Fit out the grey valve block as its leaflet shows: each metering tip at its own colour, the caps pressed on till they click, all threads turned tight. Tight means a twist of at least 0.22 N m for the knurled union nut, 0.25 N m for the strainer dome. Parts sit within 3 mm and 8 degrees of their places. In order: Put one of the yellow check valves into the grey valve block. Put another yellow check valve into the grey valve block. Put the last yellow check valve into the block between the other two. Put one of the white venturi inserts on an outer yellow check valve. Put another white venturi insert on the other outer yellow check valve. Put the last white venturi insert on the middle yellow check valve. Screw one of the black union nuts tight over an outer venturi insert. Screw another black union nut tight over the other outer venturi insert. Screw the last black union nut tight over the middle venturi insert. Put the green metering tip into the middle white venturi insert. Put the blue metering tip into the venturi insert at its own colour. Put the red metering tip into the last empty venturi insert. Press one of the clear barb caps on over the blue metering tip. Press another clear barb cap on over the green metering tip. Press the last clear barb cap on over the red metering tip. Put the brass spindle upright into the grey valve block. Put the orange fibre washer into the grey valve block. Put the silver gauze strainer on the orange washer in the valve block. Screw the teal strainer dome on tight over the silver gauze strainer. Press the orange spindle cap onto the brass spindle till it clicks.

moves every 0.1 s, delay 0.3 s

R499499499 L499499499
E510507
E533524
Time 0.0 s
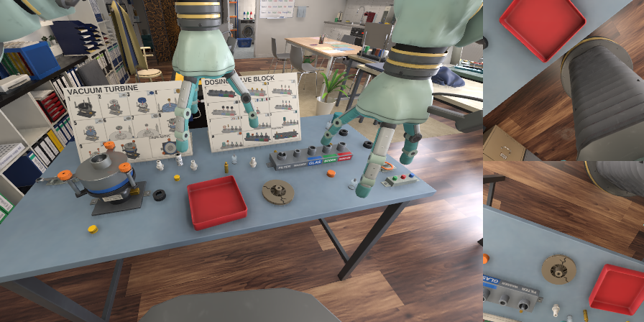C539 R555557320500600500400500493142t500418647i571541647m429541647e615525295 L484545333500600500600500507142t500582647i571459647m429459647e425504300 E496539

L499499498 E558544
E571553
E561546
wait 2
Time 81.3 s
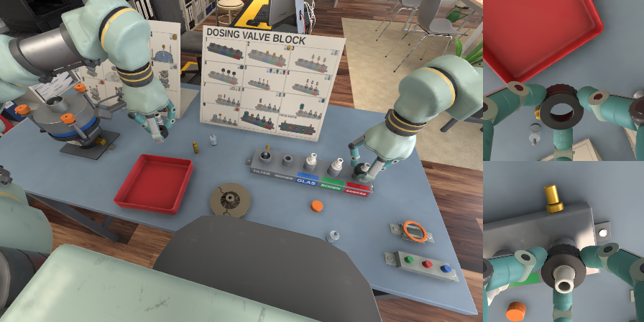C552 R579606323500600500546500411031t500476645i521512645m480510646e628541273 L445589342492599507402491518031t500522646i522488646m479488646e386545314 E514552

R502498498500581500500
R502498498500581500500
R501498498500580500500
R501498498499580500500m526488485
R501498498499581500500
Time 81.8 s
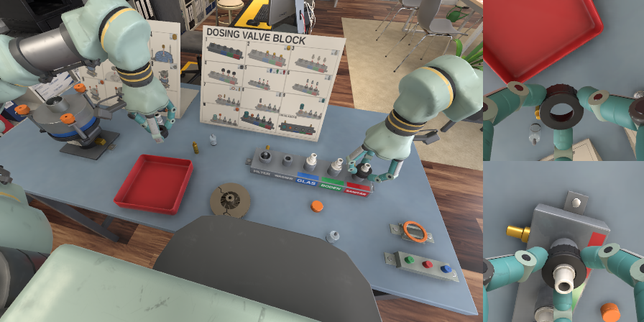C552 R579606324500600500443500418031t500476645i521513645m480511646e628547273 L445589342492599507402491518031t500522646i522488646m479488646e386545313 E514552

R501498497499581500500
R501498497500581500500
R500498497500580500500
R500498497500577500500
R500498497500557500500
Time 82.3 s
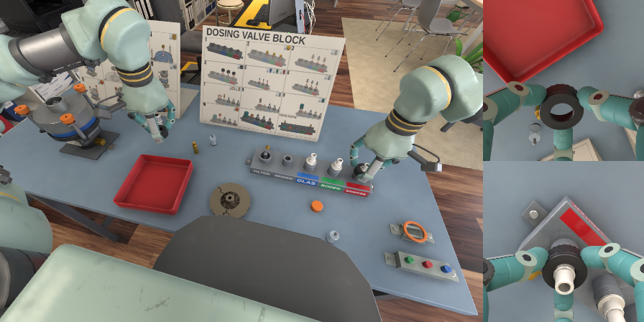C552 R579606324500600500401500511031t500477645i521513645m480512646e628554273 L445589342492599507402491518031t500522646i522488646m479488646e386545313 E514552

hold
hold
Rt500516492i475488486
hold
hold
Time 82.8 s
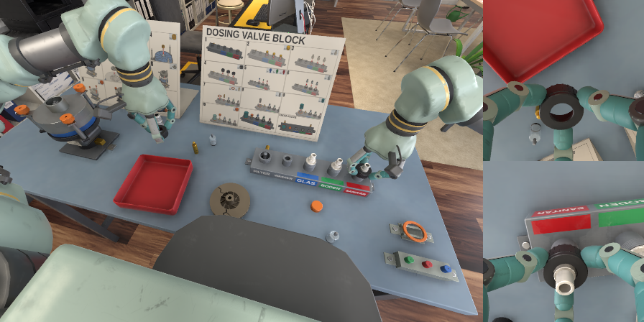C552 R579606323500600500439500579031t500477645i522513645m480512646e627560273 L445589342492599507402491518031t500522646i522488646m479488646e386545313 E514552

R499498498500498500500t500512495i481491491m519490490
R499498498500494500500t500504498i493497497m507496497
R499498498500483500500t500499500i501500500m499500500
R499498498500470500500t500498500i502501500m499501500
R499498498500452500500t500497500i503501500m499502500
R499498498500437500500
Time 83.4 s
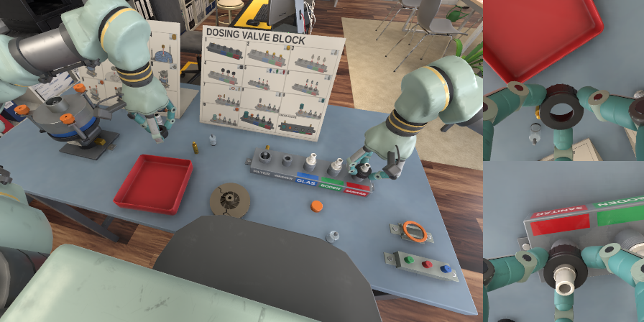C552 R579606323500600500440500580032t500477645i522514646m480512646e627560273 L445589342492599507402491518031t500522646i522488646m479488646e386545313 E514552

R499499499500426500500t500499500i501500500 Lt500485493i479510489m520513489
R500499499500421500500
R500499499500419500500m501500499
R500499499500419500500
R500499499500419500500 Lt500484493i479511489m522513488
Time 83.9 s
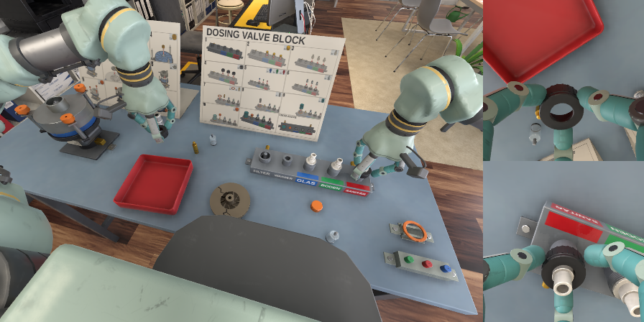C552 R579606323500600500404500529039t500473645i525515646m476514646e628555273 L445589342492599507402491518031t500522646i522488646m479488646e386545313 E514552

R500498499500419500500
R500498499500418500500t500501500
R500498499500418500500
R500499499500418500500
R500499498500419500500
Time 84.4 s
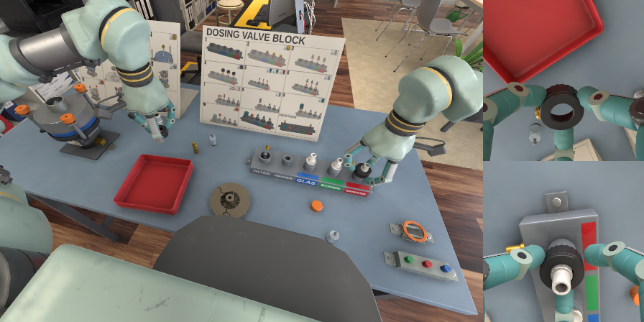C552 R579606323500600500429500429039t500473645i525515646m477514646e628548273 L445589342492599507402491518031t500522646i521487646m479488646e386545314 E514552

R500499498500419500500
R500499498500418500500t500501499
R500499499500418501500
R500499499500418501500
R500498499500419500500
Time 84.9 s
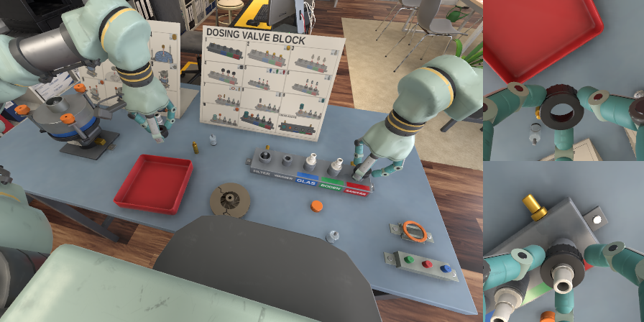C552 R579606323500600500530500405039t500473645i525515646m477514646e628542273 L445589342492599507402491518031t500522646i521487646m479488646e386545313 E514552

R500498499500419500500
R501498499500418500500
R501499499500418500500t500500501m498501500
R501499499500418501500t500498501 Li480511490m522512489
R500499499500418501500t500497502i501500501m497501501
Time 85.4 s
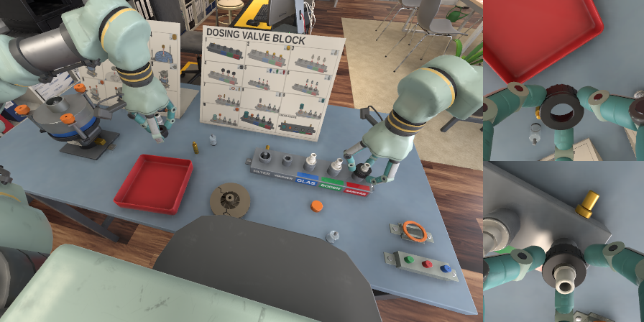C552 R579606323500600500598500483038t500474645i525515646m477514646e627537273 L445589342492599507402491518031t500522646i521487646m479488646e386545313 E514552

R500499499500419500500t500497501
R500499499500423500500
R500499499500443500500i501500500
R500499498500466500500t500499500m499500500
hold
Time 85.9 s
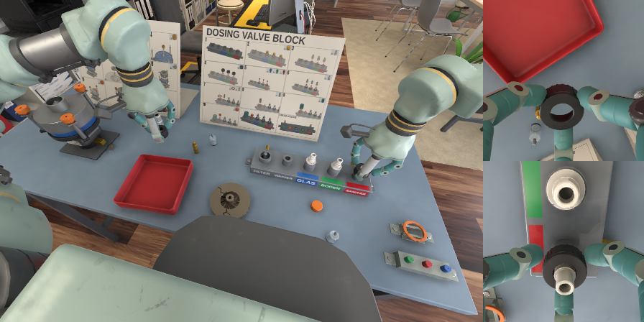C552 R579606323500600500561500580042t500471646i525515646m475515646e626533273 L445589342492599507402491518031t500522646i522488646m479488646e386545314 E514552

hold
hold
hold
R500498500500502500500t500504500i497498500m503498500
R501498501500504500500i496498500m504498500
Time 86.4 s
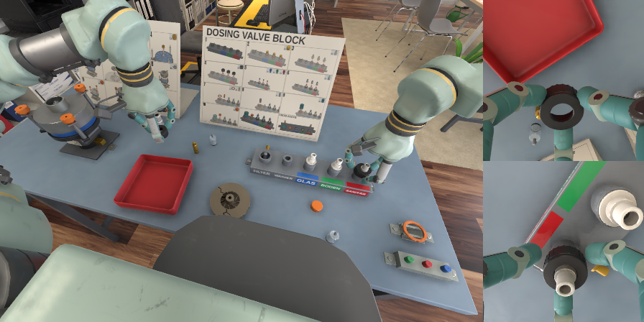C552 R579606323500600500515500599044t500470646i526515646m474515646e625531273 L445589342492599507402491518031t500522646i522488646m479488646e386545314 E514552

R501498501500506500500t500504500i496498500m504498500
R501499500500510500500t500504500i496498500m504498500
R500499499500520500500t500500501i499500500m501500500
R500499499500532500500t500506498i491496497m508496497
R500499499500550500500t500512495i484492493m514491493
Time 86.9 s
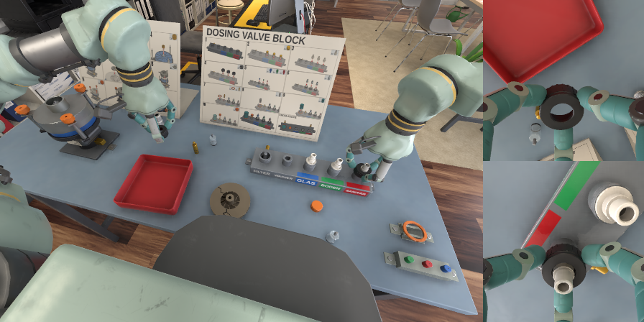C552 R579606324500600500518500598037t500474646i523513647m477513646e625531273 L445589342492599507402491518031t500522646i522488646m479488646e386545314 E514552

R500499499500564500500t500515493i481490490m517489491
R500499499501574500500
R500499499501578500500i483490491
R500499499501580500500t500516493i481489490m518488490
R500499499500580500500t500518492i478487488m521487488
